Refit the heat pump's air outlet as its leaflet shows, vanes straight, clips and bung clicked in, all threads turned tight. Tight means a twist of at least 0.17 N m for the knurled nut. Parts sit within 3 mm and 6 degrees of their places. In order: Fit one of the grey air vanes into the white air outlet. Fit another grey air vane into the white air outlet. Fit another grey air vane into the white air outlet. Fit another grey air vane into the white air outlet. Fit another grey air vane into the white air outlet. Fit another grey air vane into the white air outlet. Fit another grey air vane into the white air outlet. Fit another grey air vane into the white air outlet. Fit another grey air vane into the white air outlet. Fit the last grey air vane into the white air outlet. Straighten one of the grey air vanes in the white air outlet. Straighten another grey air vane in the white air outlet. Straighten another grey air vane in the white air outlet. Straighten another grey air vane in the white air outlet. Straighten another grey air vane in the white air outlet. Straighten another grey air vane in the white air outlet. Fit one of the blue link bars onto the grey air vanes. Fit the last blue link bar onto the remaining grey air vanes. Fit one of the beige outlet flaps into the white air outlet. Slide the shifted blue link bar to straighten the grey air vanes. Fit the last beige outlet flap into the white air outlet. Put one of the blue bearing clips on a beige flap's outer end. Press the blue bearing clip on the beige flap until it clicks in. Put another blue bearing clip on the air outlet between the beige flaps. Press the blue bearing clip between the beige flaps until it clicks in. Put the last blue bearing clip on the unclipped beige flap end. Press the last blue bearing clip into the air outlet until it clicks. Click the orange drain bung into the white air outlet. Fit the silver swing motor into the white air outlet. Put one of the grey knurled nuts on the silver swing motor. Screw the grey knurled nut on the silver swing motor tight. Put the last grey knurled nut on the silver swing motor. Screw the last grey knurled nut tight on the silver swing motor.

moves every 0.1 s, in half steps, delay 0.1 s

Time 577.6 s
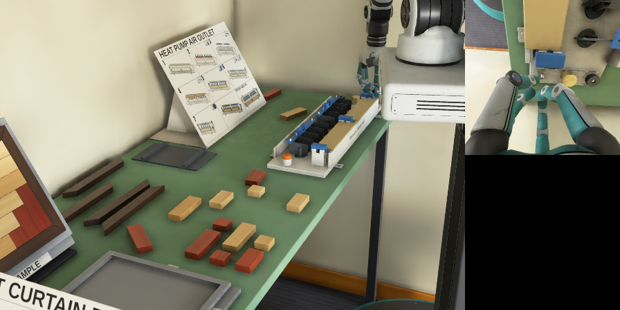C524 R609660732500600500476500597028t500478647i490503631m513518646r487518647l479493647e610517669

Ri492503489
Ri495501491
Ri497501492
Ri498501493
Ri498501493
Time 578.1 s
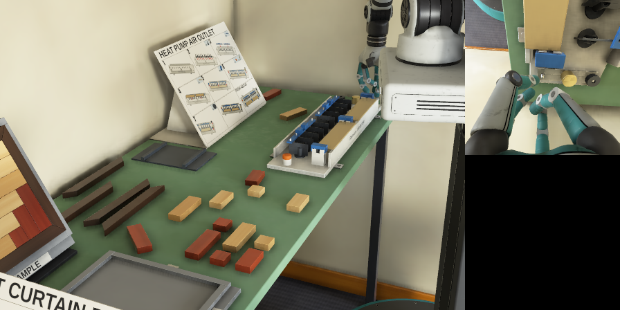C524 R609660732500600500476500597029t500478647i480507616m513518646r487518647l479493647e610517669

Ri499500493
R499498498498498501500i499500493
R500498500491486505500i499500493
R500498500485468511500i500500493
R500500500489448509500i500500493
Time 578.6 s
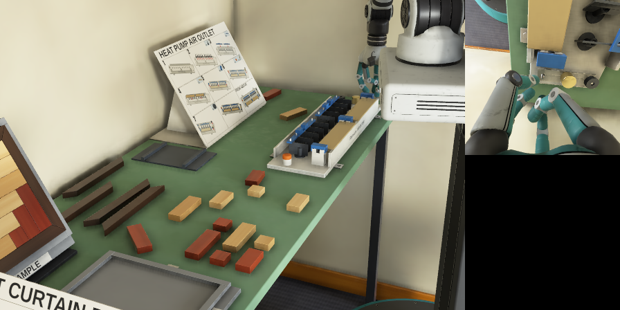C524 R609660732497600494464505593029t500478647i479507605m513518646r487518647l479493647e611519671

R501502497497434506500i500500494
R499502494502428508500i501500494
R497504495504428507500i501500494
R496508493503436505500i501500494
R495512491502448503500
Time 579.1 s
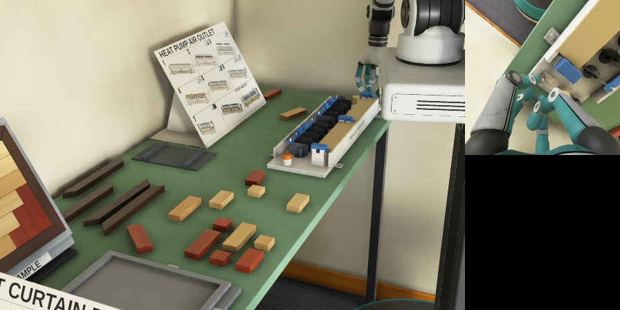C524 R609662731496600492416501555029t500478647i480507595m513518646r487518647l479493647e611520672

R497516490502464503500
R498516492501478502500
R499516494500490500500
R498512497
R499508498
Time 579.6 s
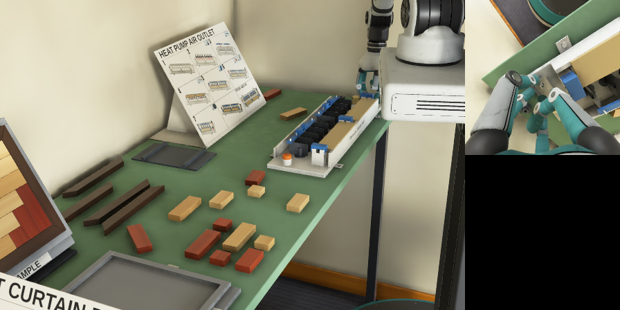C524 R608666730496600491407500538029t500478647i480507593m513518646r487518647l479493647e611523673

R499504498
hold
hold
hold
Rt500517497m495493500r506491498l509503499
Rt500523491m490485490r511485490l517505490
